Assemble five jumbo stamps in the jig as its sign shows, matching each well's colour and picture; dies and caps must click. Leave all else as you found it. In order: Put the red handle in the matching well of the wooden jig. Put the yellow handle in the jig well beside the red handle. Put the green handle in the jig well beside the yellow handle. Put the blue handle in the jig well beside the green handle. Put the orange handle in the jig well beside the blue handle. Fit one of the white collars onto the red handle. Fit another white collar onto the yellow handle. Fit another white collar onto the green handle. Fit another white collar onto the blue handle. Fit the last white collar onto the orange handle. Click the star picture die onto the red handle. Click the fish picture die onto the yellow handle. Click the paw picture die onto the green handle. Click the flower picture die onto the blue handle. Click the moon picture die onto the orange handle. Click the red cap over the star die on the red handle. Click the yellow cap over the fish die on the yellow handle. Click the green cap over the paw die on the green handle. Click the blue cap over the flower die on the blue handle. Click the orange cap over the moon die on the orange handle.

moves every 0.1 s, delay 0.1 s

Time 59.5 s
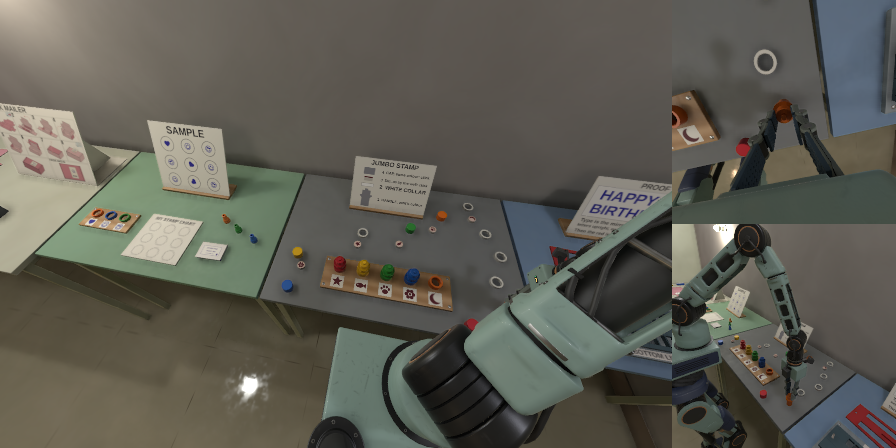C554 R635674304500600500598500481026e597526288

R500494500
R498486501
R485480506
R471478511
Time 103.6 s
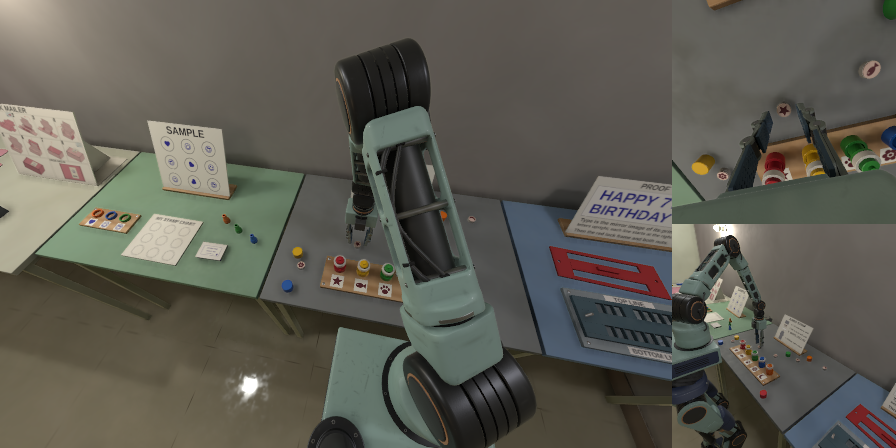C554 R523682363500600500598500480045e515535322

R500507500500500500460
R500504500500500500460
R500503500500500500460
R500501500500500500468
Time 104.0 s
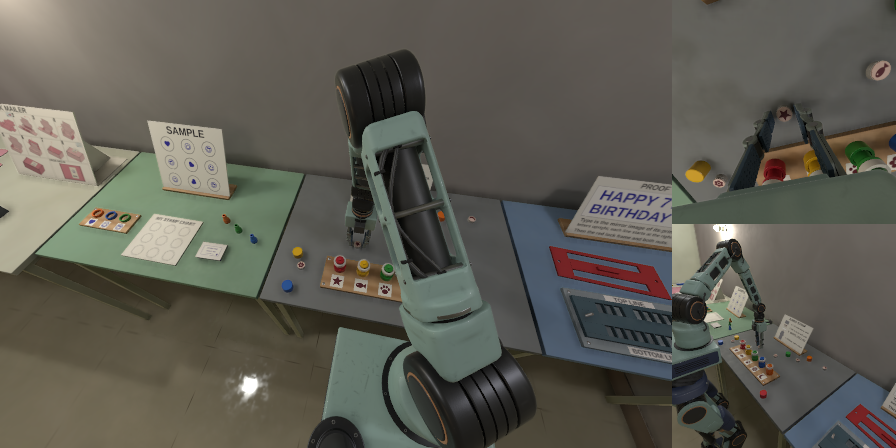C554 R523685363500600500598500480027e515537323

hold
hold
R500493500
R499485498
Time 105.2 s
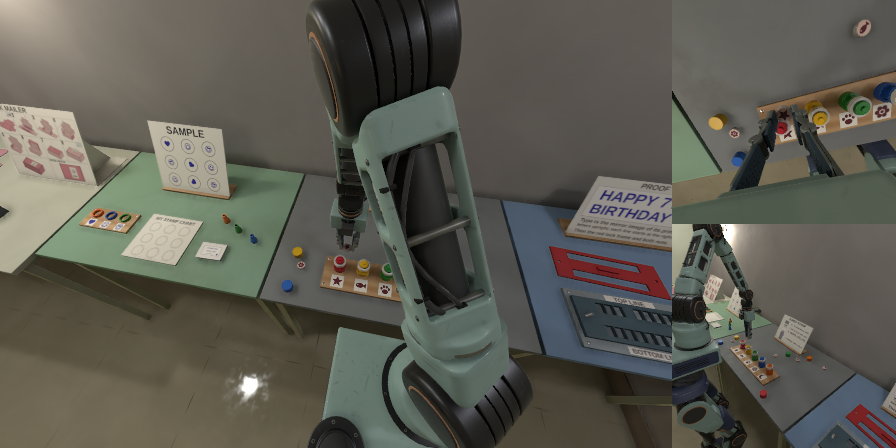C554 R510661344500600501598500480026e508515297

R490502486
R497505496
R500504500
hold
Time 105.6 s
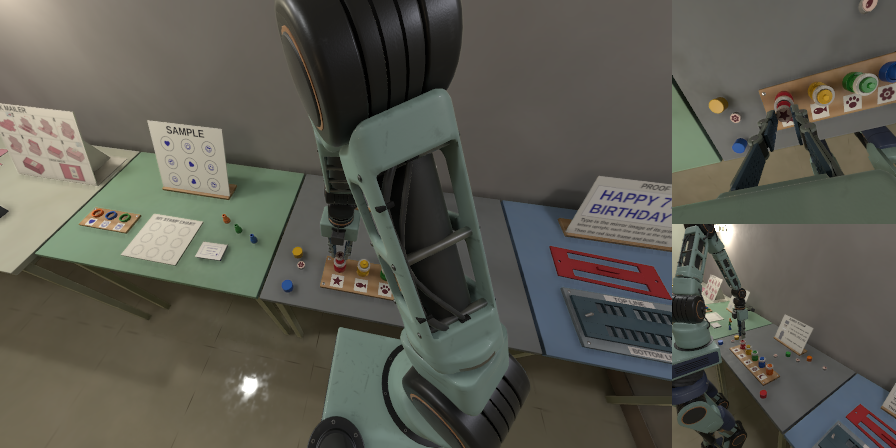C554 R506662339500600500598500480026e506515296

R500500500
hold
hold
R500505500
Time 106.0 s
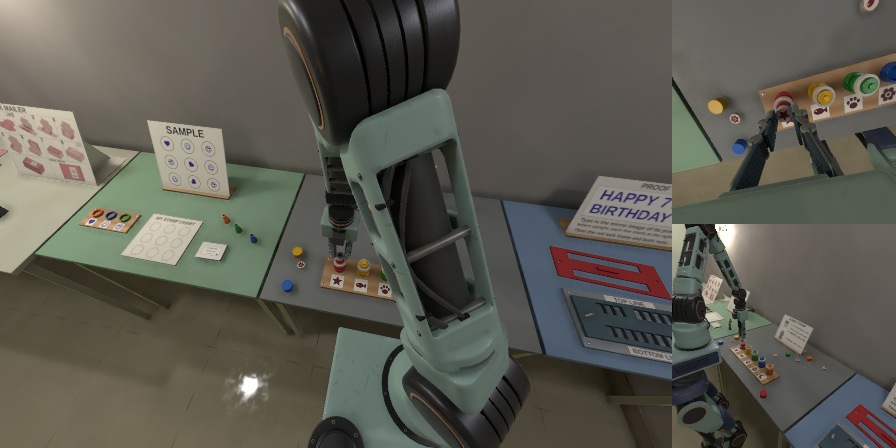C554 R506662339500600500598500480026e507515296

R500509500
R500510501
R500509501
R500510500
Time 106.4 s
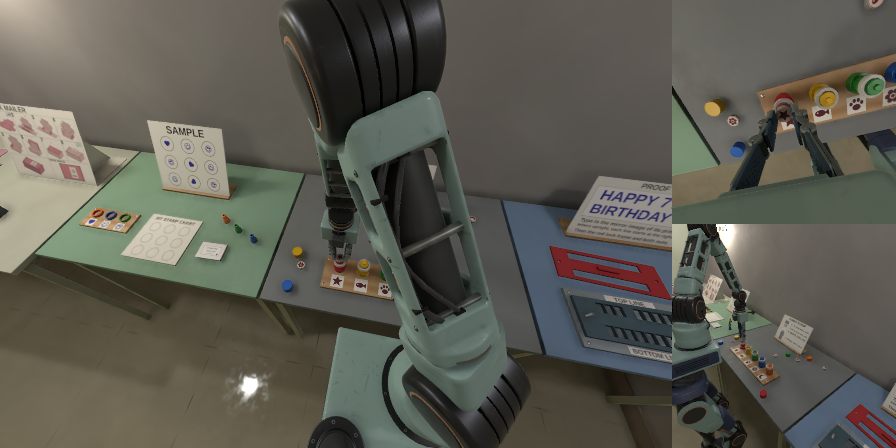C554 R506666340500600500598500480026e506518299

R500512500
R500514499
R500516499
R500512499
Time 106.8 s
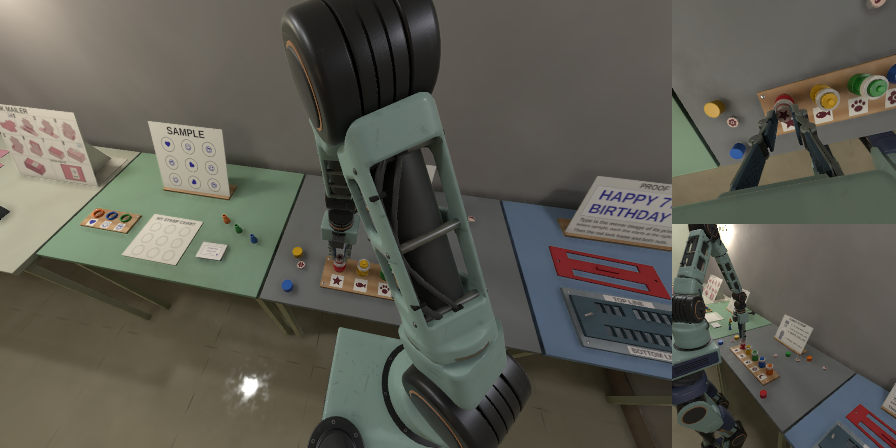C554 R506667340500600500598500480026e506518301

R500505500
R500499500
R500493499
R500492499
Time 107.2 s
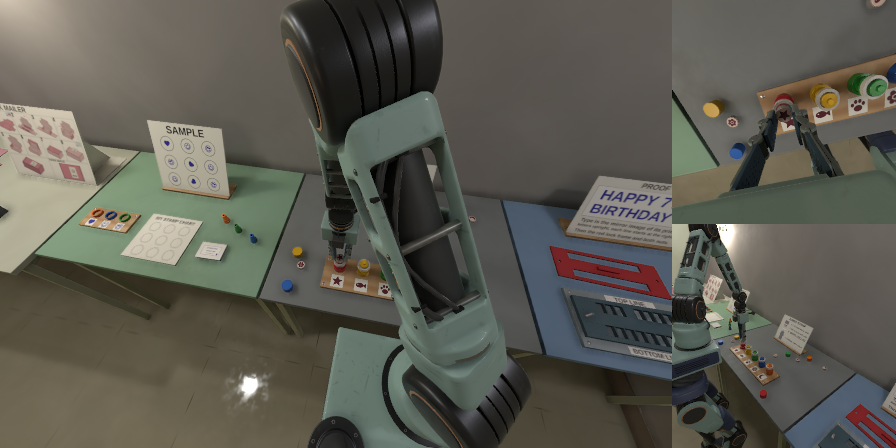C554 R506665339500600500598500480026e506517299

hold
hold
hold
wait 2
R500504500500500500506
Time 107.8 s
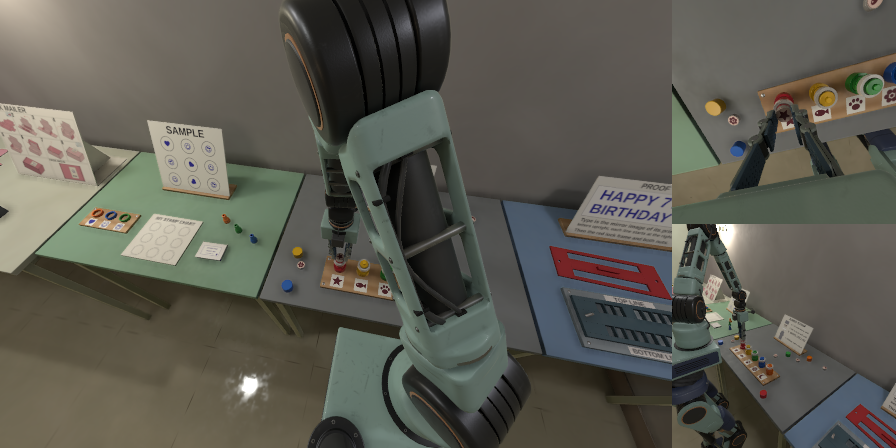C554 R506664339500600500598500480026e506517298

R500507500500500500518
R500506501
hold
hold
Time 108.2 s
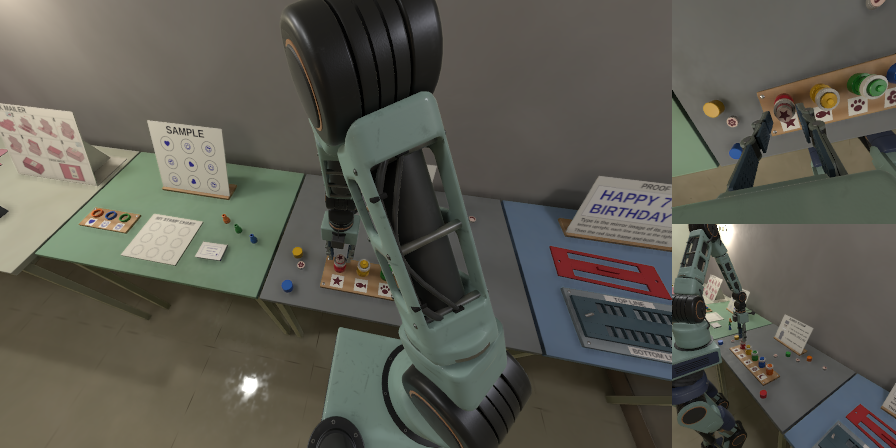C554 R506666340500600500598500480044e506518300

hold
hold
R500491499
R503484501
R519486508
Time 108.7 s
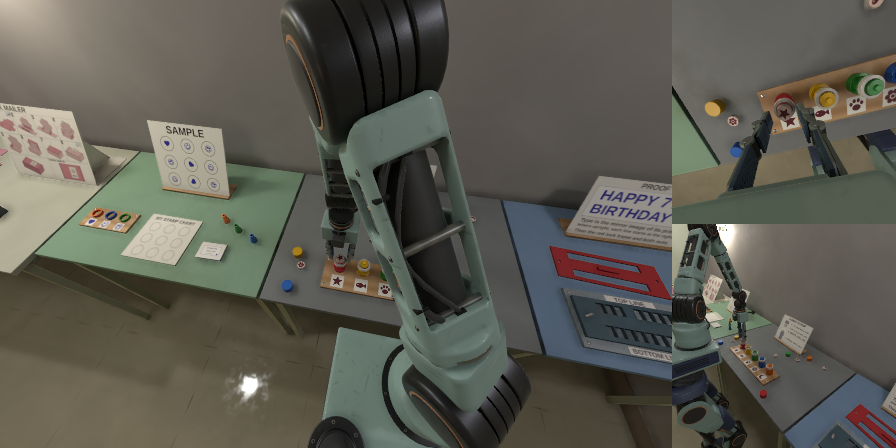C554 R507663340500600500598500481044e507516297

R536494515
R544502520
R546509520
R545513519
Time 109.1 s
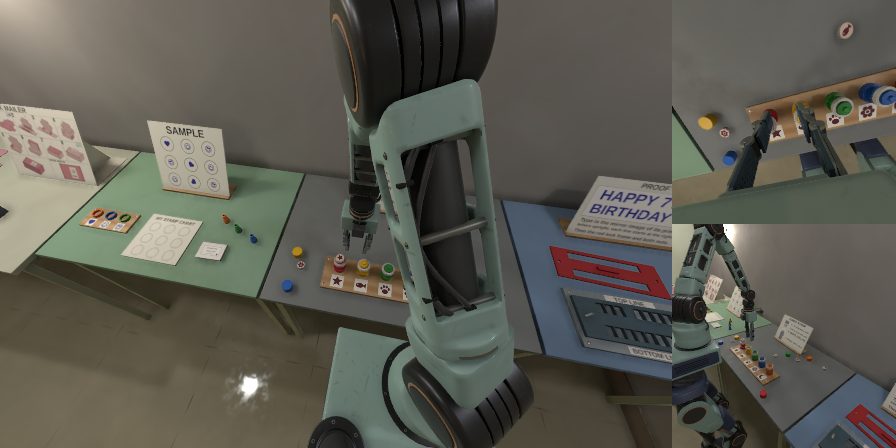C554 R524663347500600500598500480044e517517304

R545514519
R545515519e523515525
R545515519e523516524
R545516519
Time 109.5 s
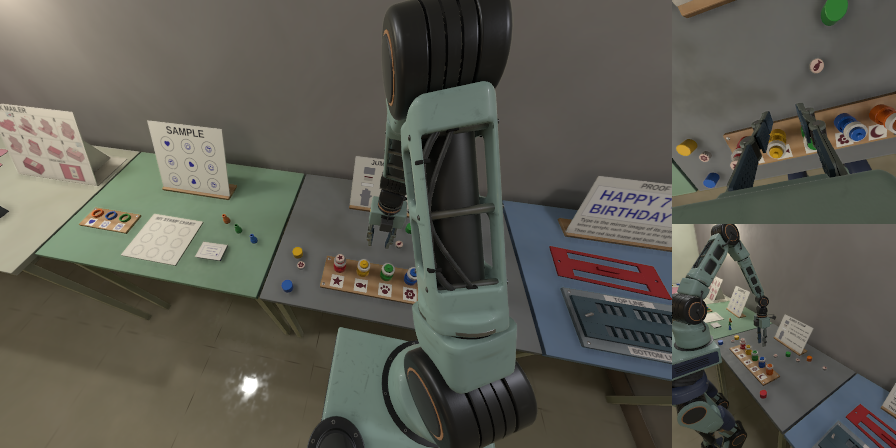C554 R544670355500600500598500480044e528523315

R543517519
R538518517
R530517513
R517513507
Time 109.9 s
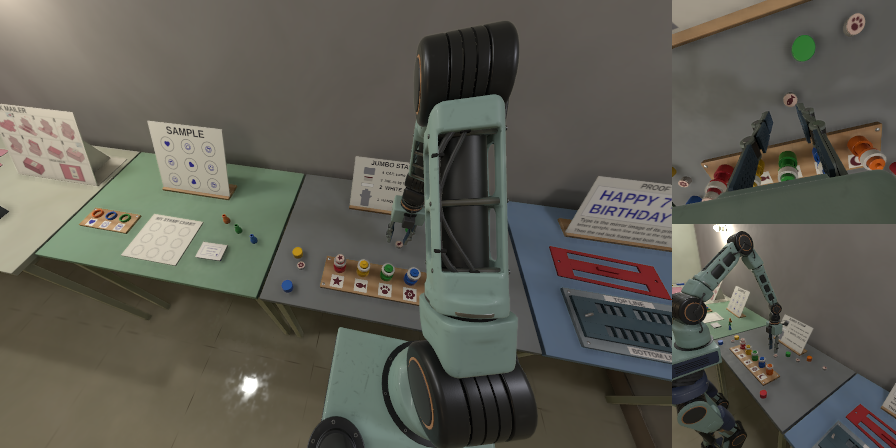C554 R560677362500600499598500480044e539532324

R505509502
hold
R499501500
hold
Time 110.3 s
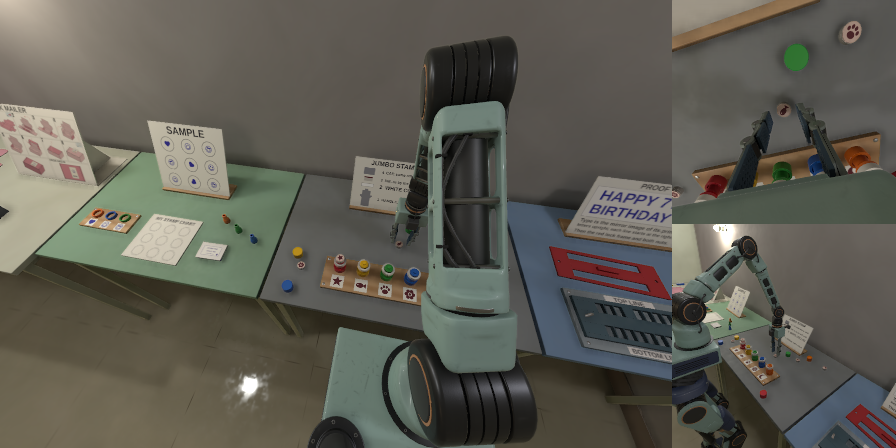C554 R561680363500600500598500480044e540533325

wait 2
R500506500
R500513500
R500512500
R500508500500500500460
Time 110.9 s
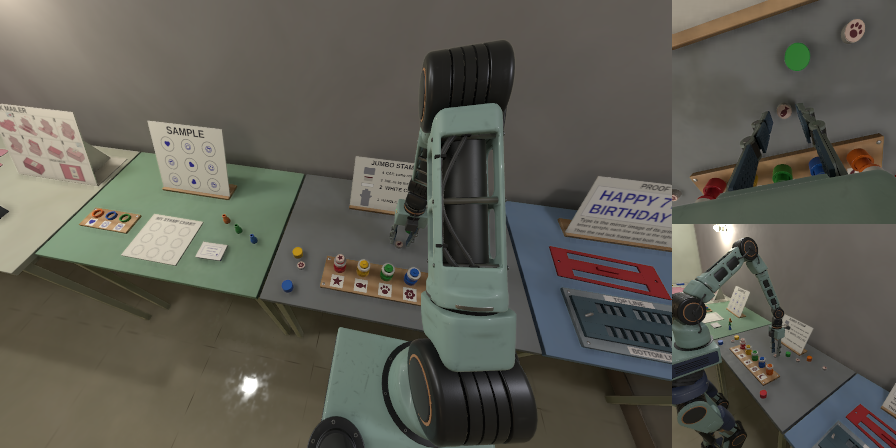C554 R561683363500600500598500480044e541536327

R499504500500500500460
R499502500500500500460
R500500501500500500462
R500500500
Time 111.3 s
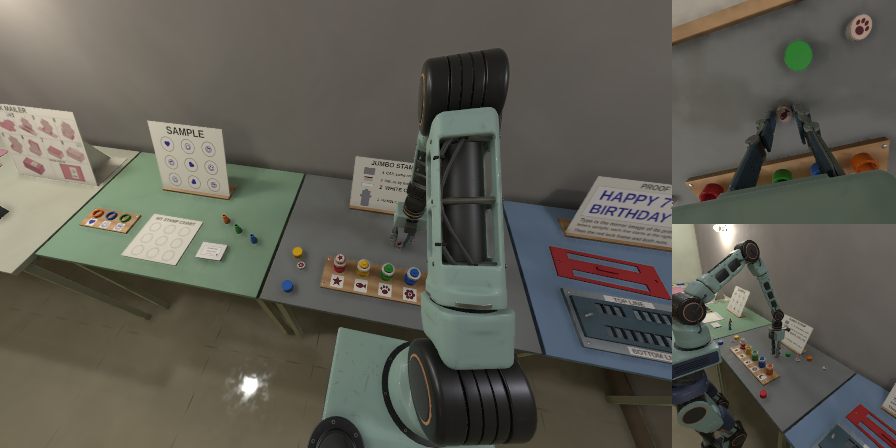C554 R561685363500600500598500480027e541537328

hold
hold
hold
hold
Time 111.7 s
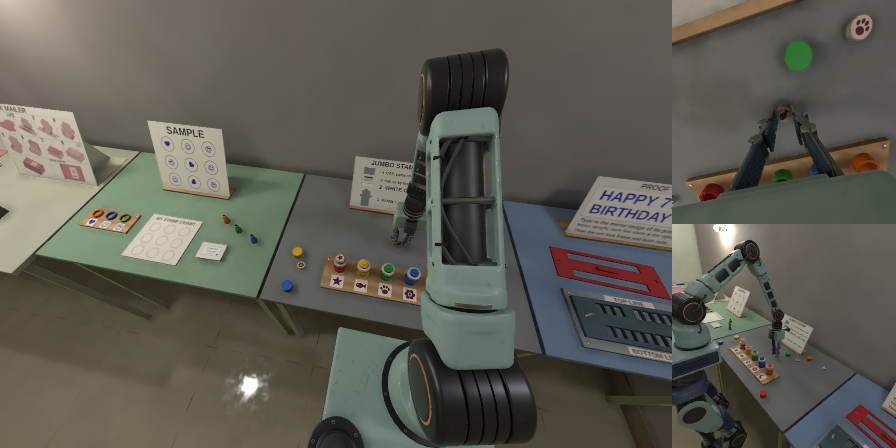C554 R561685363500600500598500480026e541537328

R500493500
R498485499
R488477491
R478471482
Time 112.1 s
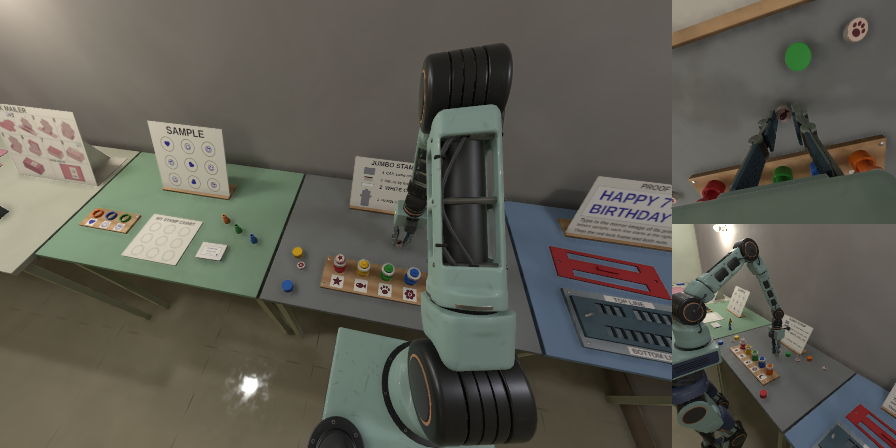C554 R560680362500600500598500480026e539532324

R470472476
R466476473
R464480472
R465482472
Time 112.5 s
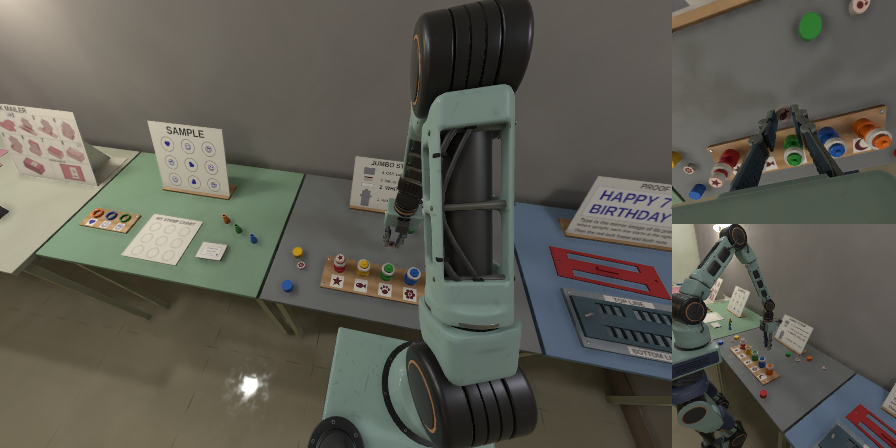C554 R547669352500600501598500480026e529520312

R464483471
R464485472
R467489474
R472494478
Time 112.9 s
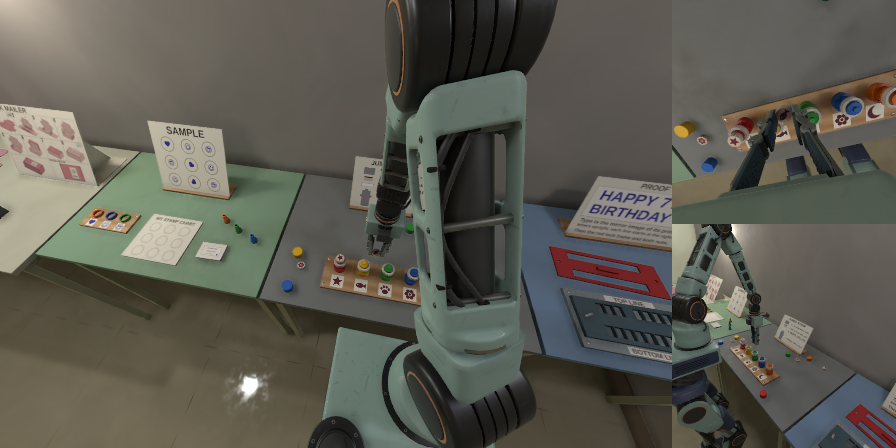C554 R531662340500600500598500480026e521512300

R484500488
R495505496
hold
hold
